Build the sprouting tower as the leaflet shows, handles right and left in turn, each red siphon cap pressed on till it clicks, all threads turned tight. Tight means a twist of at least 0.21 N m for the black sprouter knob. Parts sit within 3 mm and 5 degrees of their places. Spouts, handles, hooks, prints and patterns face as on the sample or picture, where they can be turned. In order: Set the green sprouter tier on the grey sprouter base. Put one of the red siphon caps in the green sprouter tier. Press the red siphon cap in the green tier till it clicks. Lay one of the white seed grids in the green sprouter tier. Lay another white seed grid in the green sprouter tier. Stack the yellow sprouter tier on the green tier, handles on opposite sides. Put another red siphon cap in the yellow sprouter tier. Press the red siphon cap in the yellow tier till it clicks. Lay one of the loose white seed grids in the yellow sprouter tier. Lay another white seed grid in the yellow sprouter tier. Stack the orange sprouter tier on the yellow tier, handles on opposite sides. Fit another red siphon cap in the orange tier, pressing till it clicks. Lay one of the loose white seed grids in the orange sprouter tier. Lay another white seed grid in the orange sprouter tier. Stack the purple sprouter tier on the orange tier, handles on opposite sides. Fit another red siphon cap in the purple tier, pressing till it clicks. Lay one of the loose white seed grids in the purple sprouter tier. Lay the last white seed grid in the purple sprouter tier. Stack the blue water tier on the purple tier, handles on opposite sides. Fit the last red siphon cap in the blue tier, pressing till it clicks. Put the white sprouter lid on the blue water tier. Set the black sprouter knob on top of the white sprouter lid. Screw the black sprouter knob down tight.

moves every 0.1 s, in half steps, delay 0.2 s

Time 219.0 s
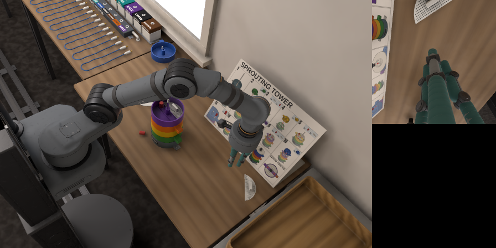C552 R566748394499600500515501401021e510652404

R558534454500470498500
R542524468500480498500
R522512484500490496500
hold
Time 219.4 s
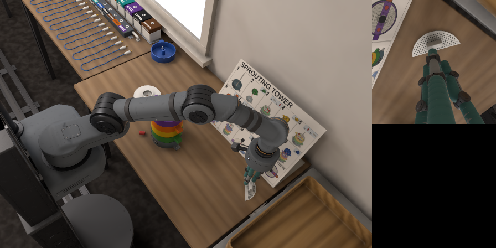C552 R579757383498600500538501408022e523665394

hold
hold
R502502500500500500500
R502510500500500500503
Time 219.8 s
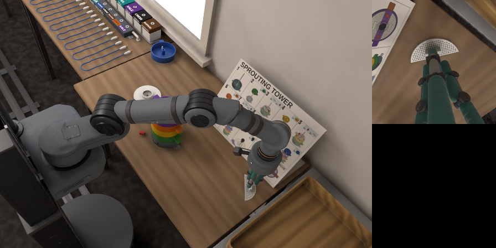C552 R581758382500600500541500409021e525667392

R500526500
R500536500
R500536500
R500526500
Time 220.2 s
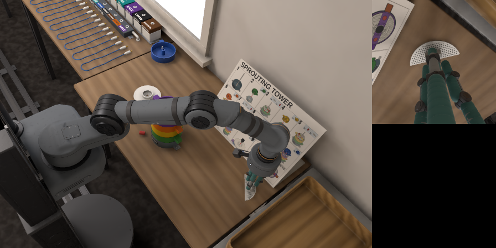C552 R581761382500600500541500409024e525669392

hold
hold
hold
R500500500500500500486
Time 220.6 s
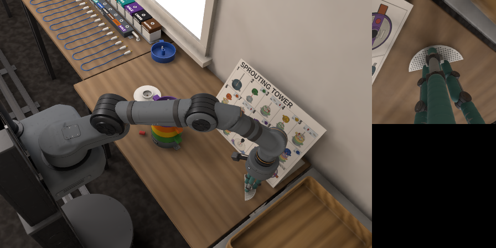C552 R581766382500600500541500409024e526672392

hold
hold
hold
hold
R500500500500500500493
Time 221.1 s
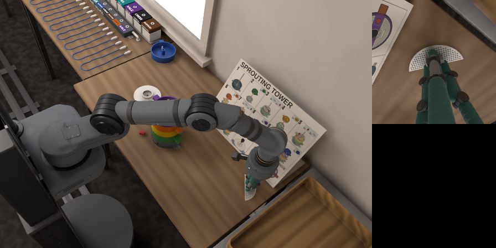C552 R581766382500600500541500409016e526671392

hold
R500500500500500500504
R500496500
R500488500
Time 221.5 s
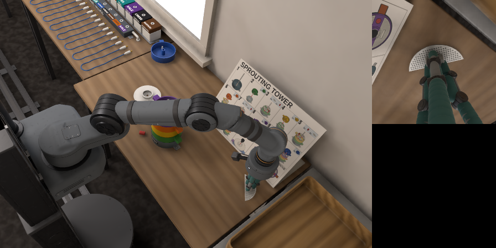C552 R581766382500600500541500409014e526671392

R500474500
R500462500
R492450504500506500500
R478444510500516502500
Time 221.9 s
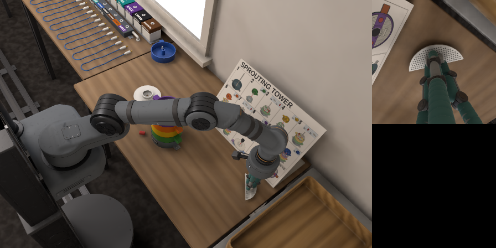C552 R581763382500600500541500409014e525670392

R458438520500530502500
R436438530500546502500e442440538
R422440536500556500500
R416444540500562502500
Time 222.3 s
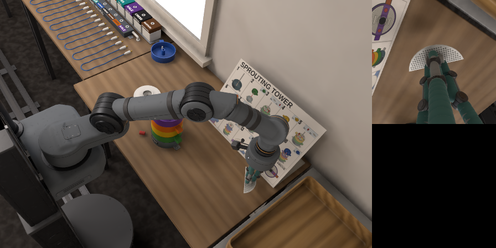C552 R576751384500600500530500405014e520660394

R416448538500562504500
R416450536500564504500
R414448538500564502500
R414448540500564502500
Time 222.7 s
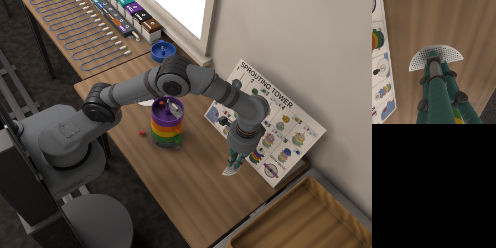C552 R559739392501600500486501401014e503646404

R414450542500564504500
R414452542500566504500
R414456544500566504500
R412462550500568502500
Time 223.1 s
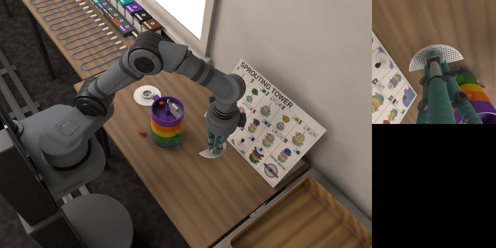C552 R541728400501600500443501418014e485635411

R414470556500570502500
R414476560500572502500
R416482562500572504500
R418490566500572504500
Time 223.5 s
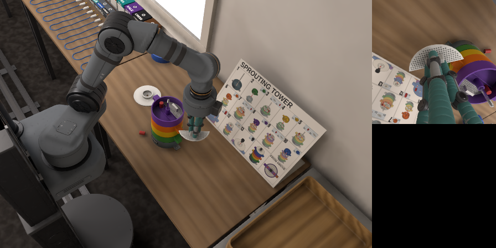C552 R523719411501600500410501456014e466628419

R422498568500570502500
R428504566500566502500
R442506558500556502500
R460508544500540502500
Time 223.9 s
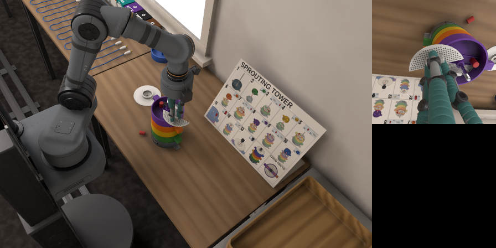C552 R505717425500600500400500507014e449624425

R478506526502524500500
R490504510502510500500
hold
hold
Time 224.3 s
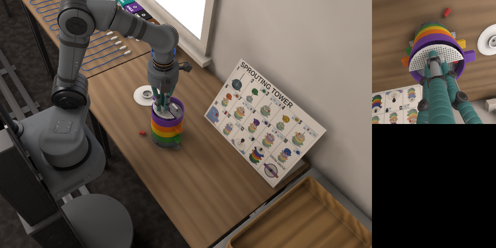C552 R496718434500600499408500538014e441623428

hold
R502508500498500500500
R502518502
R502528502
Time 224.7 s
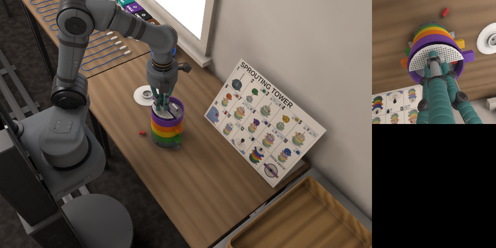C552 R495718435500600500408500539014e441623428

R500532500
R498534498
R500530498
R500522500
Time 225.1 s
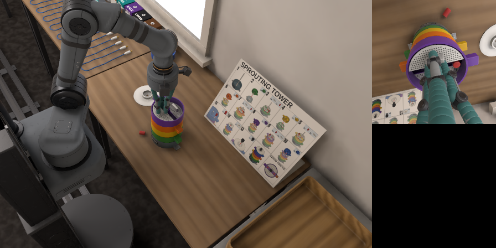C552 R496724435499600499408500539014e443624428

R502512500
hold
hold
hold
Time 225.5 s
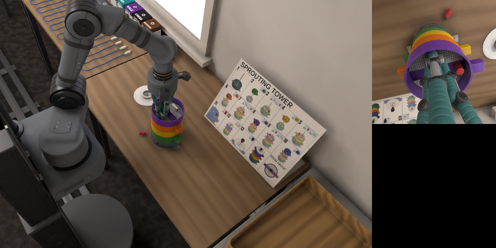C552 R496729435500600499408500539014e445625429

R500500500500500500510
R500500500500500502507
hold
hold
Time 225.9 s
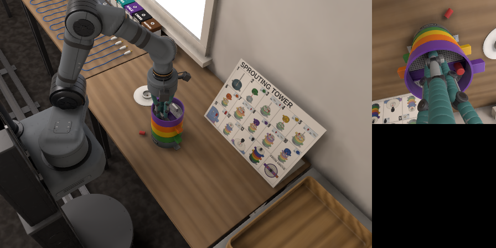C552 R496729434500600499408500539017e445625429

R500496500
R500488500
R500478500
R500468500
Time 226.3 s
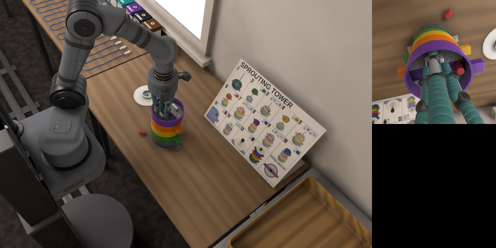C552 R496728434499600499408499539021e446625429

R500458500
R500450500
R494440504
R480432510
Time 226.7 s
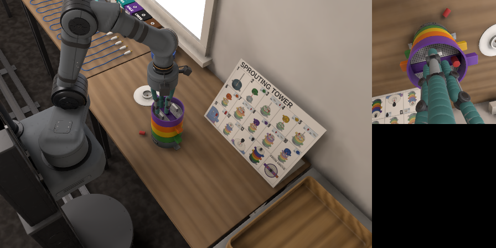C552 R496720434499600499408500539021e443624428

R478450530500484500500
R492488560500454500500
R512524584500432502500
R530546590500422502500
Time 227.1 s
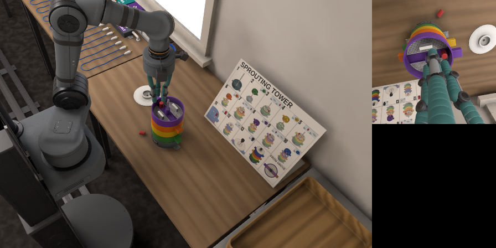C552 R493709439500600499405500531021e436622428

R542554588502418500500e560528546
R546556586502418500500
R546558584502420500500
R548560584504420498500
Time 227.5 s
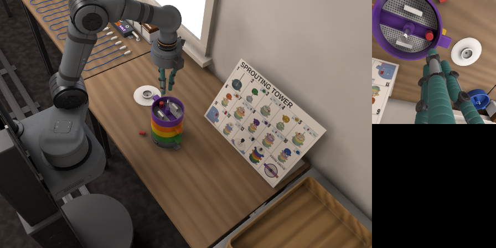C552 R499718458499600498404498473021e446626436

R550560584504418498500
R548558584504418498500
R550558584504418500500
R550558582504420500500
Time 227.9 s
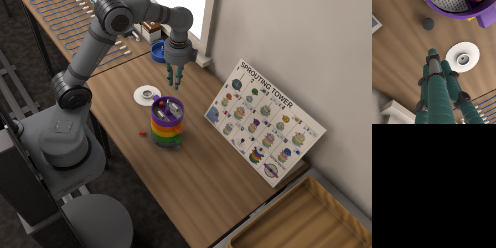C552 R509731476499600498436498423021e460634447

R550560582504420498500
R548558584504420498500
R548556582504420498500
R548556578504424498500
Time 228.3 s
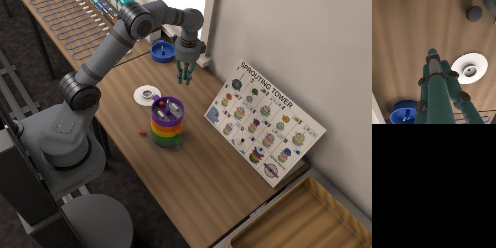C552 R519743493499600499490499401021e474647459

R542548566504436500500
R530534550504454500500
R520520530504472498500
R510508512502488498500
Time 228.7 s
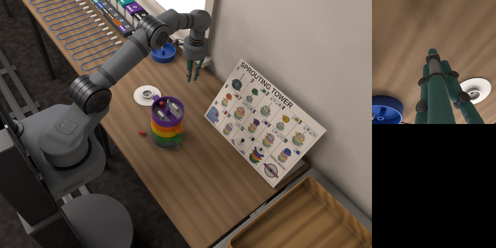C552 R528754508499600499540499408021e486664468

R504502504
hold
R500500500502500500500
hold
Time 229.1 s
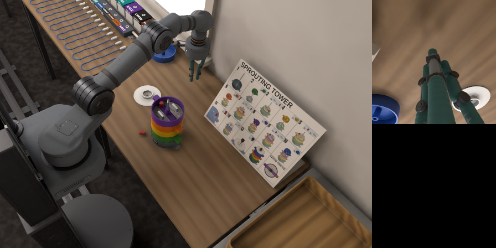C552 R529756511500600500548500412021e489670470

hold
hold
B500504500
B500514500
R500500502 B500528500
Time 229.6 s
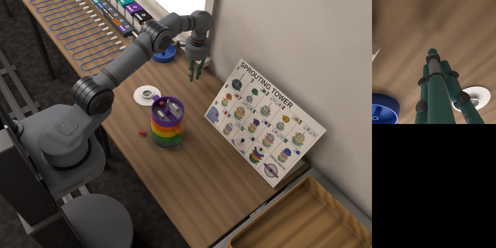C552 R529756511500600500548500412021e489669470

B500542500
B500553500
B500559501
B501560501
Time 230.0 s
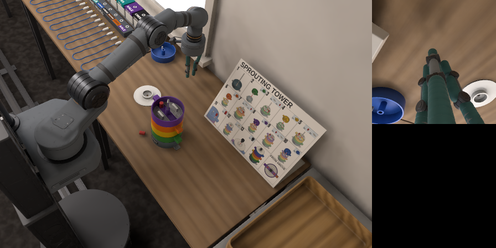C552 R523756519499600501548501412021e482669478

B501557500
B500550500
B500539500
B500525500
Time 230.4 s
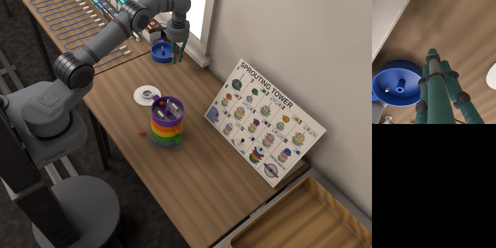C552 R507756540500600500548500412021e467669499

B500511500
hold
hold
hold
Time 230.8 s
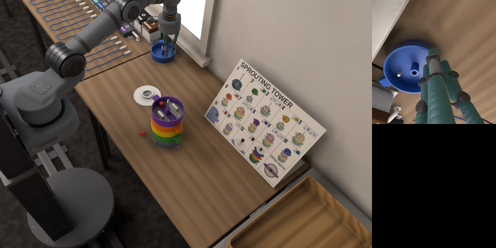C552 R500756550500600500548500412021e459669509

hold
hold
hold
hold
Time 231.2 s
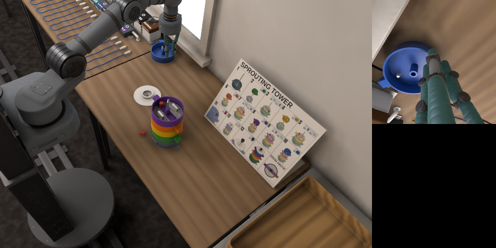C552 R500756549500600500548500412021e460669508

R502514496500500500503
R504526494
R502532496
R500532498
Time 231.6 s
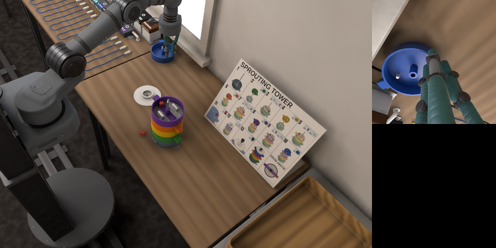C552 R500758549500600500548500412021e460670508

R500532500
R500528500
R500516500
R500506500
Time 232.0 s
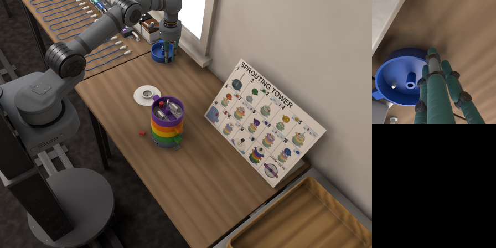C552 R501764549500600500548500412024e460673509

hold
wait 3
R500500500500500500476
hold
hold
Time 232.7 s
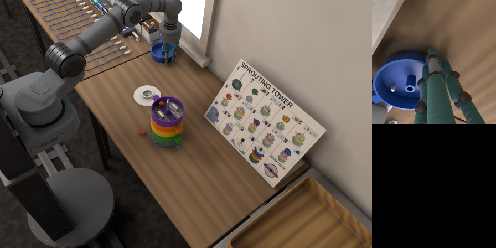C552 R501766548500600500548500412024e461674509

hold
hold
hold
hold
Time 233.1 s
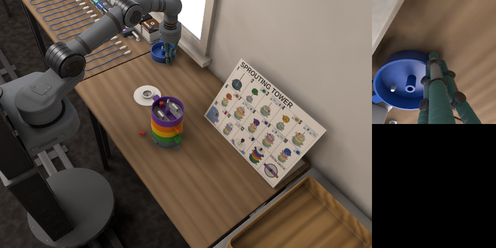C552 R501766548500600500548500412007e461674509

hold
R500494500
R498486502
R494474504
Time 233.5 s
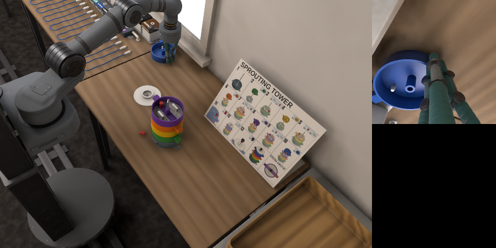C552 R501766548500600500548500412006e461674509

R490464504
R488450494500506500500
R488440478498518500500
R488432454500536502500
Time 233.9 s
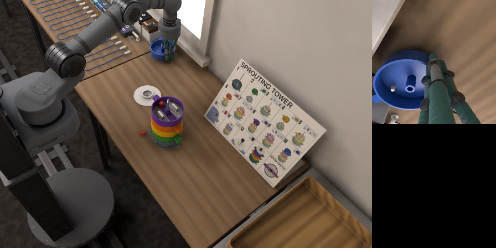C552 R500761549500600500548500412006e459671509

R488432430500552502500
R490434414498564502500
R491438406498568502500
R491440404498570502500
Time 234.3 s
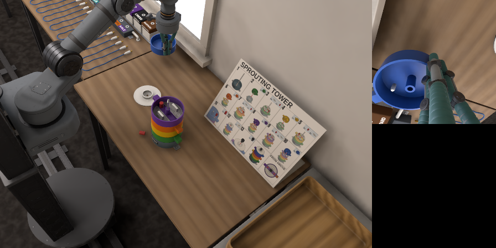C552 R497747540500600501525501403006e454656502

R491440404498570502500
R493440406498568502500
R493440406498570502500
R493440406498570502500e468466450
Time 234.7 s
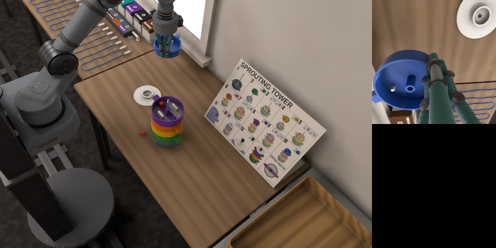C552 R495734520500600501474501403006e447641490

R493440406498568502500e468470452
R493440404498570502500
R493442404498570502500
R495446400498574502500
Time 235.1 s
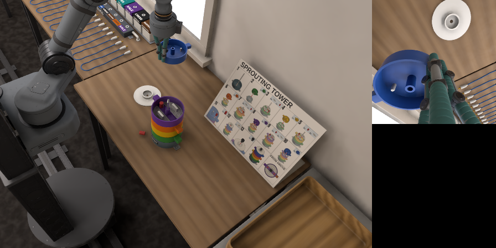C552 R494721500500600501430501429006e440633478

R493452400498574502500
R493462396498576502500
R491474392498580502500
R489488392498580500500
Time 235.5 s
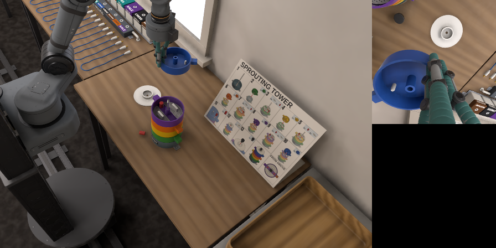C552 R492709479500600501403500474006e434627468

R489500396500578500500
R491506410498566500500
R494506434498548502500
R496502462498528502500
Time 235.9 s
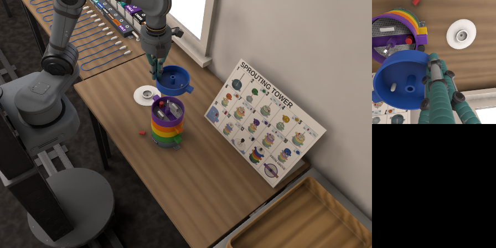C552 R489706457500600501405500532006e430625460

R498500486498512500500
R500500498
hold
hold
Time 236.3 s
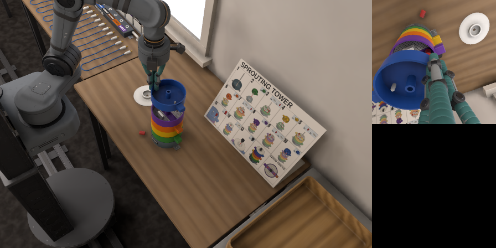C552 R488707447499600501416499554006e431624457

hold
R500506500
R500510500500500498500
R502514500
